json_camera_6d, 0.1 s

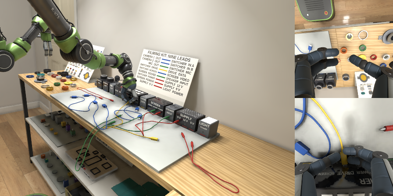R -108 26 1196, -8 94 32, -72 -28 64, 9, tips 0 -15 130, 12 7 131, -12 14 131. L -607 -257 1269, -8 94 32, -55 -31 77, 20, tips 0 19 130, 12 -18 131, -12 -18 131. Base. Camera 447, 7 -94 -33
{"right": {"position": [-0.108, 0.026, 1.196], "rotation": [-0.690, 0.184, -0.700, -0.720, -0.277, 0.637], "gripper": 0.009, "thumb": [0.000, -0.015, 0.130], "index": [0.012, 0.007, 0.131], "middle": [-0.012, 0.014, 0.131]}, "left": {"position": [-0.607, -0.257, 1.269], "rotation": [-0.830, 0.119, -0.545, -0.553, -0.310, 0.773], "gripper": 0.020, "thumb": [0.000, 0.019, 0.130], "index": [0.012, -0.018, 0.131], "middle": [-0.012, -0.018, 0.131]}, "base": [0.000, 0.000, 0.000]}

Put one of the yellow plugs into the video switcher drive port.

{"right": {"position": [-0.108, 0.026, 1.196], "rotation": [-0.690, 0.183, -0.700, -0.719, -0.277, 0.637], "gripper": 0.001, "thumb": [0.000, -0.009, 0.127], "index": [0.012, 0.005, 0.129], "middle": [-0.012, 0.009, 0.129]}, "left": {"position": [-0.607, -0.257, 1.270], "rotation": [-0.830, 0.119, -0.546, -0.553, -0.310, 0.773], "gripper": 0.021, "thumb": [0.000, 0.020, 0.129], "index": [0.012, -0.018, 0.130], "middle": [-0.012, -0.018, 0.130]}, "base": [0.000, 0.000, 0.000]}
